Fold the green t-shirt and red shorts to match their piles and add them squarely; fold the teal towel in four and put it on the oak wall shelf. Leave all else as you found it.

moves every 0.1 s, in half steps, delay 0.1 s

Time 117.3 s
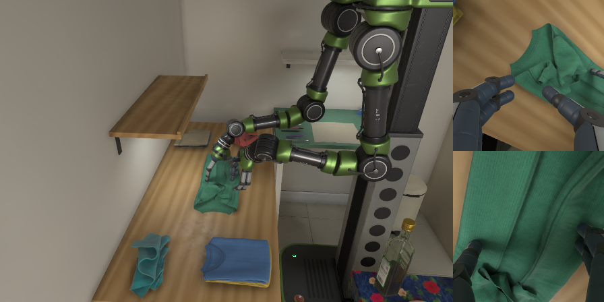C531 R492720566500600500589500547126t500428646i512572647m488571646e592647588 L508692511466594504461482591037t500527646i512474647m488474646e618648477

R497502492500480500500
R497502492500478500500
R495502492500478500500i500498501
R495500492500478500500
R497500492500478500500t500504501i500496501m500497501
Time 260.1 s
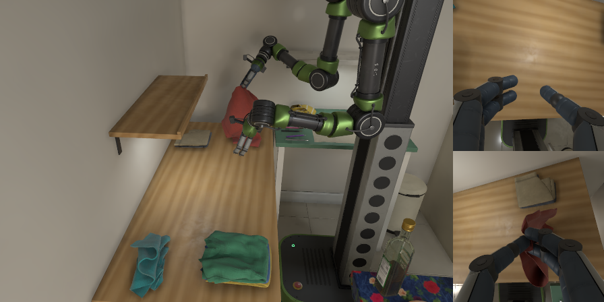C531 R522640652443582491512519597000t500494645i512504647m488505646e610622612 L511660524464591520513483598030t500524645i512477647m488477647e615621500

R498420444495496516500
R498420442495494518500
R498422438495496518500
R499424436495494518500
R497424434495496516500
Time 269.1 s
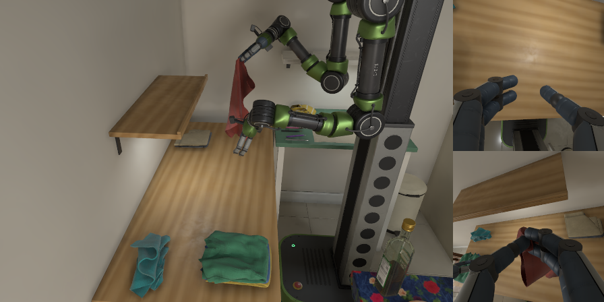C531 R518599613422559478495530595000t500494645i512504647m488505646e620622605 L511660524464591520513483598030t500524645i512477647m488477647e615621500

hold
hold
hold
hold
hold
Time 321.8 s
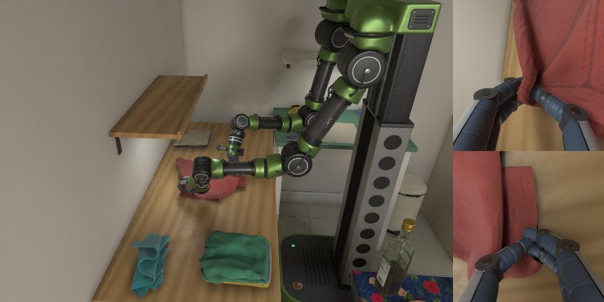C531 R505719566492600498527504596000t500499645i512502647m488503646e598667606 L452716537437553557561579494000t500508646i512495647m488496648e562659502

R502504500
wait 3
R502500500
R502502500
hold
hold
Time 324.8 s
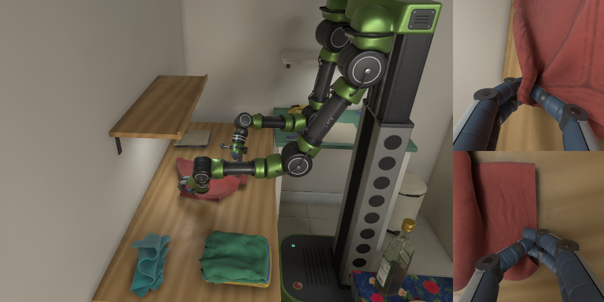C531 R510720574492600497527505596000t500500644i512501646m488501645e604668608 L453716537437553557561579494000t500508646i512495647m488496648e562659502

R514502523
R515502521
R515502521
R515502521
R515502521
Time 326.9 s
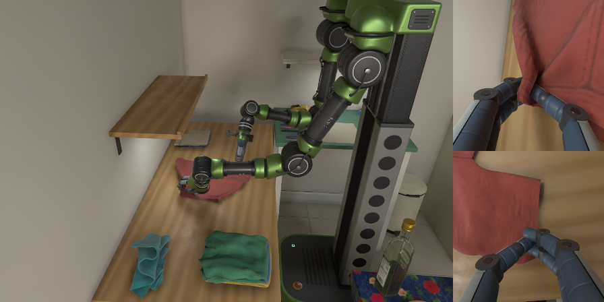C531 R512706584479598497514506599000t500500645i512501647m488503646e612668609 L453716537437553557561579494000t500508646i512495647m488496648e562659502

R470446528502476528500t500495501i500502500m500502501
R466450532502476528500t500495501
R457454537502476528500
R453456543502476528500i500502499
R444460548502476528500t500498500i500502500
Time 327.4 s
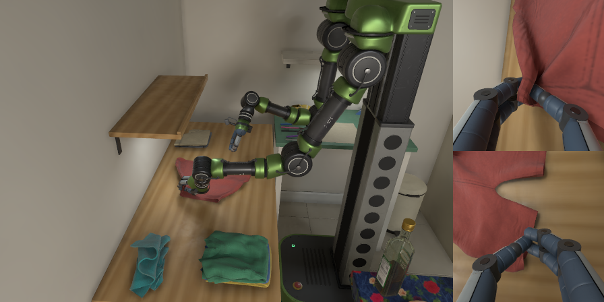C531 R505696590462592493497506600000t500496645i512503647m488504646e609668610 L453716537437553557561579494000t500508646i512495647m488496648e562659502

R442466552502478526500t500499500i500501500m500501500
R449474546502480522500t500499500
R459482537501486518500m500500499
R476488522501492510500
hold
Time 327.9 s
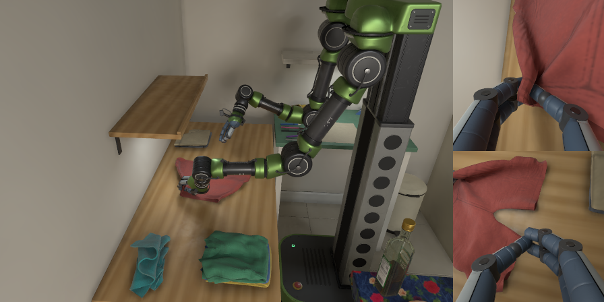C531 R494691599450586488484504599000t500496645i512503647m488503646e602668611 L452716537437553557561579494000t500508646i512495647m488496648e562659502

Ri500500499
Rt500500499
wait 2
R502502500
R502508500e498510500 L502496500e500510500
R502516500e498520500 Le500520500
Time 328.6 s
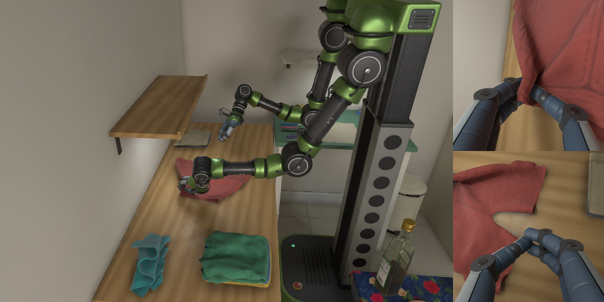C531 R494691600449586489483503599000t500496644i512503646m488503645e602668611 L453716537437553557561579494000t500508646i512495647m488496648e562660502

R502526500e496530500 Le502532500
R502534500e496538500 Le502538500
R502542500e498544500 Le500544500
R502546500t500499500e498548500 Le500548500
R502548500e498550500 Le498550500
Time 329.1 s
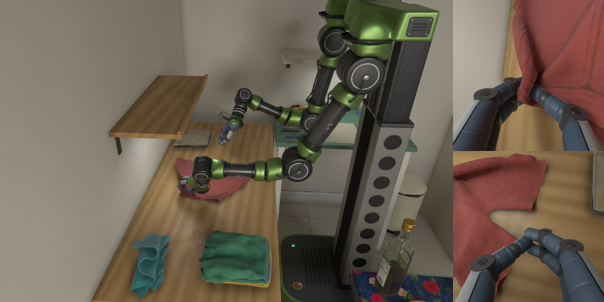C531 R494698600450586489483503599000t500496644i512503646m488503645e602676611 L453716537437553557561579494000t500508646i512495647m488496648e563668502

R502546500i500501500e498548500 Le498548500
R502542500e498544500 Le496544500
R502534498e498538500 Le496536500
R502526498e498528500 L502500500e496528500
R502516498m500501501e498518500 Le496516500
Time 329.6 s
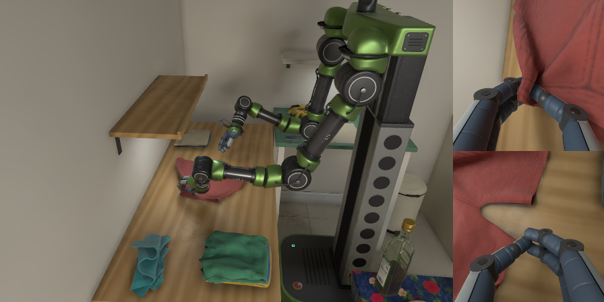C531 R494707600450586489483503599000t500496643i512503645m488503645e602684611 L453716537437553557561579494000t500508646i512495647m488496648e563676502

Rt500499500
hold
hold
R487500507502492502500
R471500512506486504500t500494501i500507501m500507501
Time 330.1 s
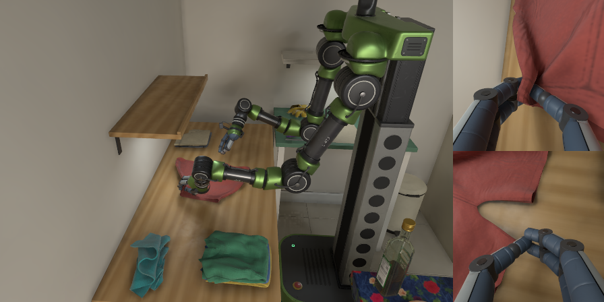C531 R494708600449586488483503598000t500496643i512503645m488503646e601685611 L453716537437553557561579494000t500508646i512495647m488496648e563677502

R449500518509476509500t500484502i500516502m500516502
R436502520511472509500t500479501i500518501m500520501
R428500521513468511500t500483501i500516501m500516500
R426500519513466511500t500491500
R427500517513464511500m500504500
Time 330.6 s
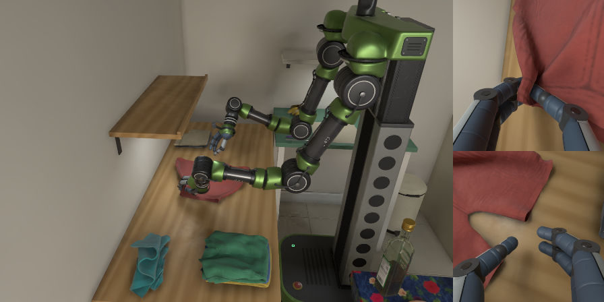C531 R481709603447583485464494593031t500475645i512523647m488523647e587682614 L453716537437553557561579494000t500508646i512495647m488496648e563677502

R427500515511466509500t500500501i500501500m500501500
R427500511510472505500t500501500
R425500509506480500500m500499500
R425502505500486494500t500501500
R424502503499490490500
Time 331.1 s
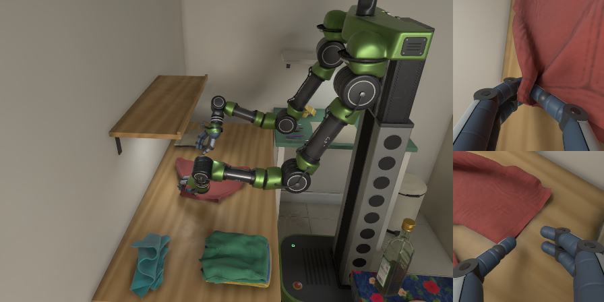C531 R465709606448583479447488584032t500475645i512524647m488524647e569675617 L453716537437553557561579494000t500508646i512495647m488496648e563677502

R424504501497494488500i500499500m500499500
R422506496497494488500t500501500
R422508494497496486500
R424506491497496486500
R438506492497496488500
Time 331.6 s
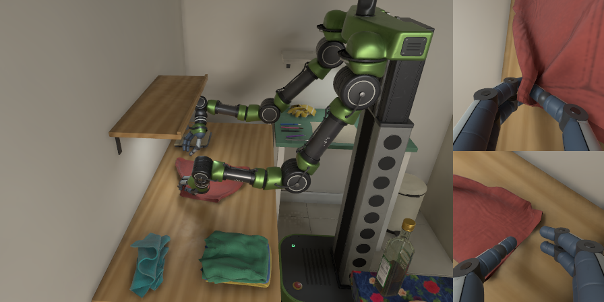C531 R447711605458587475442496582030t500476645i512523647m488523647e548660620 L453716537437553557561579494000t500508646i512495647m488496648e563678502

R455504491
R476502494498498496500
hold
hold
hold
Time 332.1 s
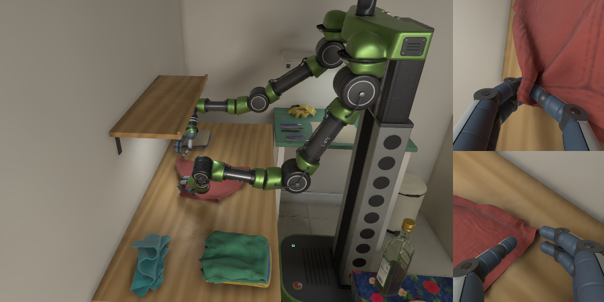C531 R443712604461588473441499581030t500476645i512523647m488523647e539650621 L453716537437553557561579494000t500508646i512495647m488496648e563678502

hold
R502498500
hold
R500498498502502502500
R498500494504502502500
R495506490508506505500
R491510487512508507500
R491514487513508509500
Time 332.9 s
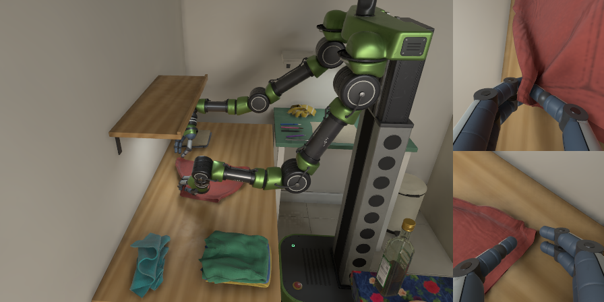C531 R442713603459588476443496582030t500476645i512523647m488523647e540651619 L453716537437553557561579494000t500508646i512495647m488496648e563678502

R491514489511508509500
R495518492508506507500
R498520496
R500520498
R500516498
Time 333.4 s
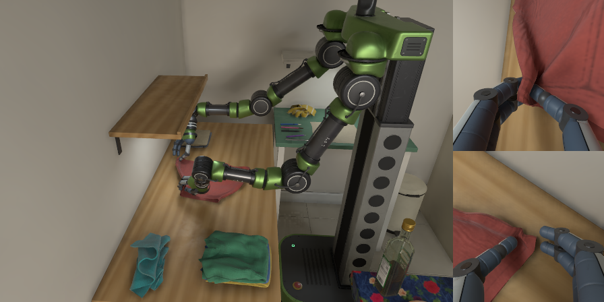C531 R440717602454588484447488584030t500476645i512523647m488523647e541653617 L453716537437553557561579494000t500508646i512495647m488496648e563678502

R500510498
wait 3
R504498500
hold
R504500500
hold
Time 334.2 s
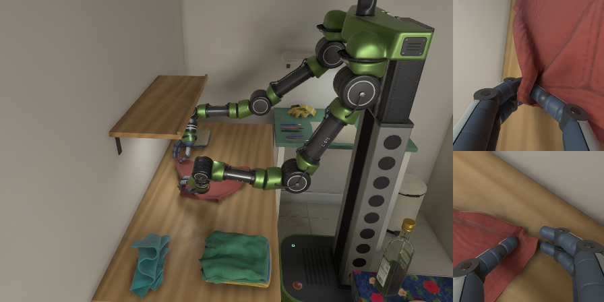C531 R439719602454587484447488584030t500476645i512523647m488523647e541652617 L453716537437553557561579494000t500508646i512495647m488496648e563678502

R502502500
R502502500
R502504500
R504504500
R504506498
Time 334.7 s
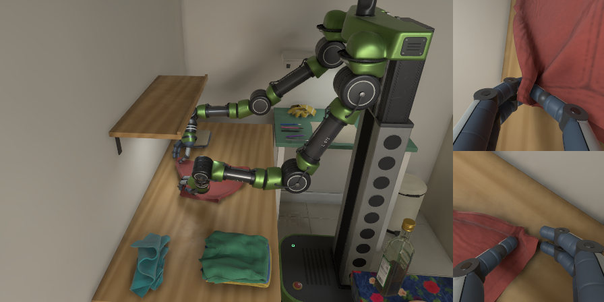C531 R439720602454587484447488584030t500476645i512523647m488523647e540652617 L453716537437553557561579494000t500508646i512495647m488496648e563678502

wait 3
Rt500499501
L500498500
Rt500498501
hold
hold
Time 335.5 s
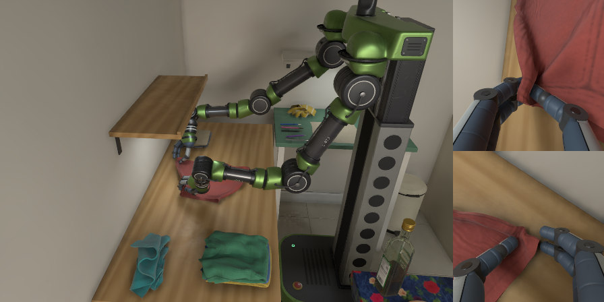C531 R439720602454587483447488584029t500477645i512523647m488523647e540651617 L453716537437553557561579494000t500508646i512495647m488496648e563677502

R504502500t500504501i500494500m500495500
Rt500504500
R504502498t500505500i500494500m500495500
R504502498t500506500i500494500m500495500
R506502496i500494500m500495500
R506504496t500505500i500494500m500494500
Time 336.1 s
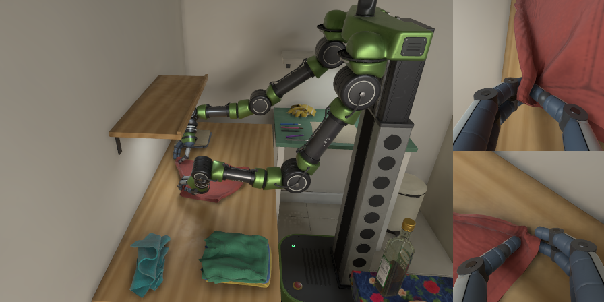C531 R439720601454587484447488584015t500483646i512514647m488518647e540652617 L452716537437553557561579494000t500508646i512495647m488496648e563677502

R506504496t500506500i500494500m500494500
R506504494t500506499i500494499m500493499
Rt500506499i500494499m500493499
R509504493t500506500i500494500m500492499
Ri500495500
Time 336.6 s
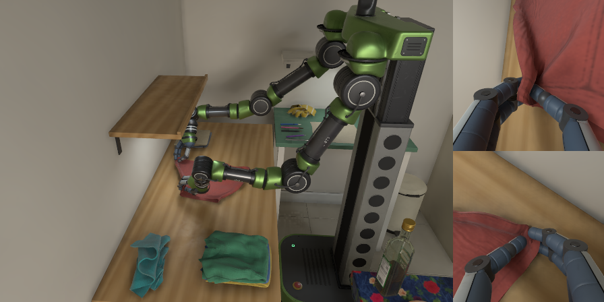C531 R440720601454587484447487584003t500490645i512507647m488515648e541653616 L453716537437553557561579494000t500508646i512495647m488496648e563677502

R508504495t500505500i500495500m500493499
R506504494t500506499i500494499m500492499
Rt500507499
R506504496t500502499i500497499m500492499
Rm500492499
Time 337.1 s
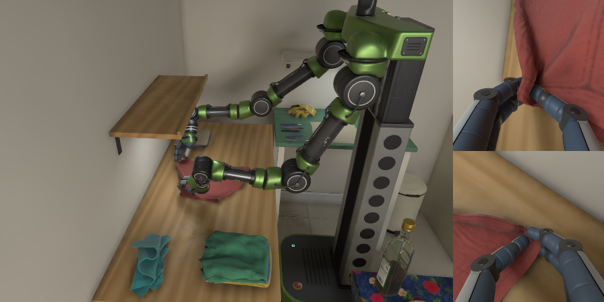C531 R440719600454587484447487584000t500492647i512506648m488510648e541653616 L453716537437553557561579494000t500508646i512495647m488496648e563677502

Ri500496498m500492499
R506504496m500492499
R506504496m500491499
Rt500508497i500493497m500493497
Rt500517492i500486493m500486493
Rt500525486i500479489m500481489
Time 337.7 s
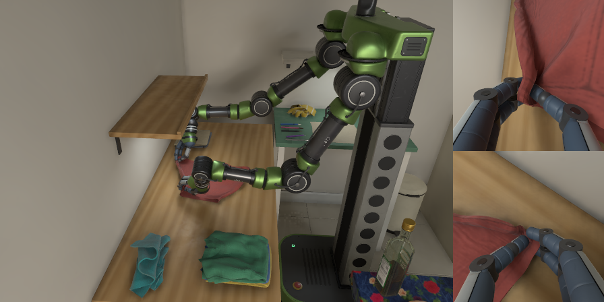C531 R440719600454587484447487584000t500493646i512506648m488505647e542653616 L453716537437553557561579494000t500508646i512495647m488496648e563677502

Rt500526484i500477488m500480489
Rt500525485m500481490
hold
R504500498502498502500
R504496498506494506500 L502496498
R506488498509490513500 L502492498500502500500
R508480499515486519500 L504488498
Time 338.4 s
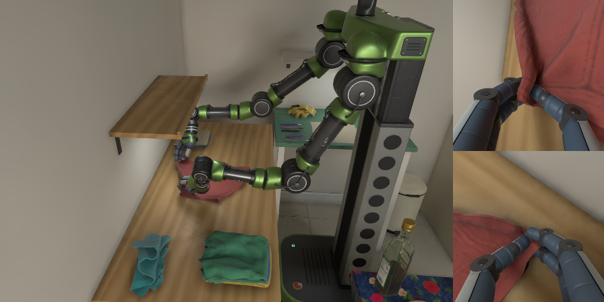C531 R440719600452586485445484582000t500494646i512506648m488504646e543655616 L453716537437553557561579494000t500508646i512495647m488496648e563677501

R510472499518482523500t500520488i500481490m500485492 L504486498500504502500
R512470497520480526500t500515492i500485493m500490495 L504486498500504502500
R514468497520480528500t500512494i500487494m500492496 L506486498500504502500
R514470497522480528500 L506486498500504502500
R516472497522480528500 L506486498500504502500
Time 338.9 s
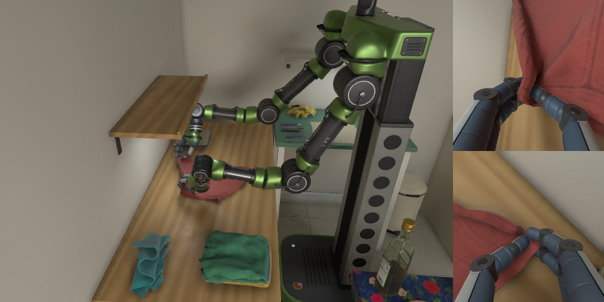C531 R442713600439579489440463571000t500493646i512505648m488504646e552664613 L453713536438553559560579492000t500508646i512495647m488496648e563677501

R518472495522480528500 L506486496502504502500
R520472495520480526500 L508486497502504502500
R522472496520480526500 L510486497502506502500
R524472496520480526500 L512488497
R527474494522478528500 L512488495500504500500
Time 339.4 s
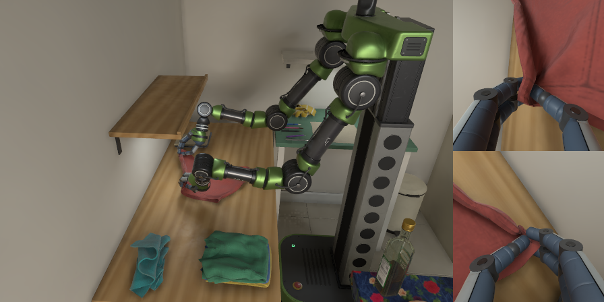C531 R446707599426566490440440553000t500493646i512505648m488504646e561671611 L455710536440551561559580490000t500508646i512495647m488496648e564678501

R529474494522478528500 L512488495500504500500
R530476494522480528500i500488495 L512488495500504502500
R532476494520480528500 L514488495500506502500
R535478492520480528500 L514490495
R535478492520480528500 L514488495500504502500
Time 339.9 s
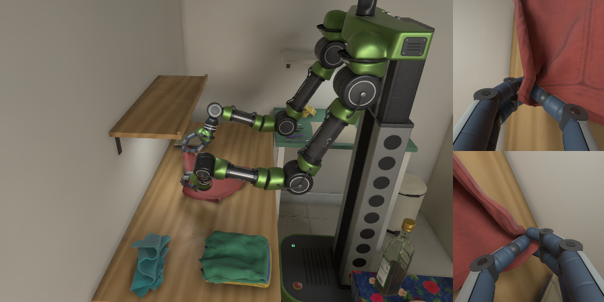C531 R452702597416553487446422534000t500493646i512505648m488504646e573677610 L457708535441551563558581489000t500508646i512495647m488496648e565678500

R537480493520480528500 L514490495500504500500
R537480493520480528500 L516490495500504502500
R539480491522478528500 L517490493500506502500
R543480491520480526500 L519490493
R547480489517482521500 L521490491500506500500
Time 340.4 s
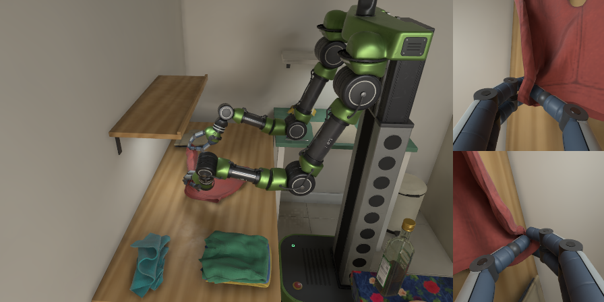C531 R458698596410540482458411516000t500493646i512505648m488504646e585682609 L460706534443550565557581487000t500508646i512495647m488496648e567679500

R553480490511484515500 L523490492502506500500
R557480486505486510500 L527492490502506502500
R563480486502488504500 L529492490502506502500
R567482485500488502500 L529492490500506502500
R567484485500490502500 L531494488500506502500
